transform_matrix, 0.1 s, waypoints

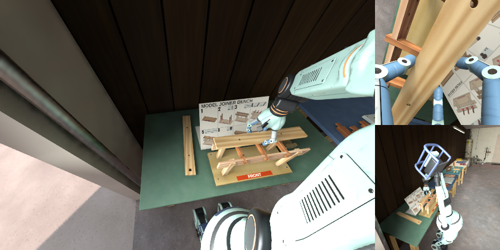R 310 -189 227, 0 -1 -100, 100 -2 0, 70, tips 0 -47 146, 35 22 146, -35 22 146. Base. Head -10 52. Camera 47 197 709, 61 -11 -79, -17 -99 0
matrix: 0.025 1.000 -0.004 0.310 1.000 -0.025 -0.006 -0.189 -0.006 -0.004 -1.000 0.227; gripper: 0.070; thumb: 0.000 -0.047 0.146; index: 0.035 0.022 0.146; middle: -0.035 0.022 0.146
base: 0.000 0.000 0.000
head: -0.173 0.906

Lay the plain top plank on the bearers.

matrix: 0.024 1.000 -0.005 0.310 1.000 -0.024 -0.009 -0.189 -0.009 -0.004 -1.000 0.224; gripper: 0.056; thumb: 0.000 -0.040 0.145; index: 0.031 0.018 0.145; middle: -0.032 0.018 0.146
head: -0.172 0.901
